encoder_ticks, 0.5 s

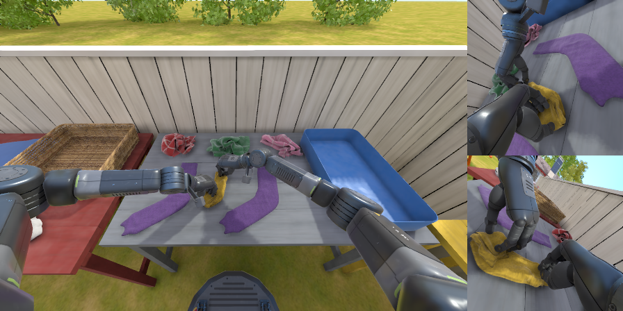R joints 56 19 -67 74 84 -39 -37, 537 53 815, 11 29 -95, 33 89 31, 0, tips 13 44 122, 22 52 126, 4 51 126, -13 51 122, -27 53 109. L joints 79 46 -106 113 47 -43 42, 424 107 807, -4 4 -100, -74 67 6, 30, tips 15 -24 124, 21 -69 125, 4 -69 125, -13 -70 121, -27 -71 109. Torso joints 293. Base. Head 0 43. Camera 95 1 1386, 70 0 -71, 0 -100 0
2680,2269,1286,2885,3005,1608,1629,0,13,44,122,22,52,126,4,51,126,-13,51,122,-27,53,109,2948,2568,847,3333,2585,1554,2531,30,15,-24,124,21,-69,125,4,-69,125,-13,-70,121,-27,-71,109,293,0,0,2048,2047,2538

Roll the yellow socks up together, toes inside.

2669,2262,1288,2866,3012,1614,1605,0,14,45,121,21,51,126,4,50,125,-13,51,122,-27,53,109,2921,2574,863,3332,2535,1584,2553,30,15,-24,124,21,-69,125,4,-70,125,-13,-70,121,-27,-72,109,293,0,0,2048,2047,2538
